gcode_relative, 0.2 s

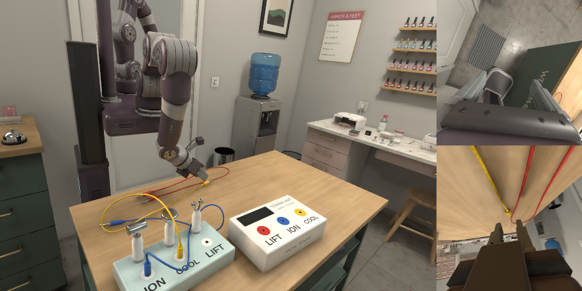R 192 -344 58, 69 21 -69, -29 96 0, 31. L 300 255 263, 28 -9 -96, 41 -89 21, 94. Base. Camera -213 -1046 499, 52 77 -36, 85 -53 9

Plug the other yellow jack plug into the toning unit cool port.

T1 G91 G1 X9.6 Y2.3 Z-6.5 A0.1 B0.0 C0.5 S30.6
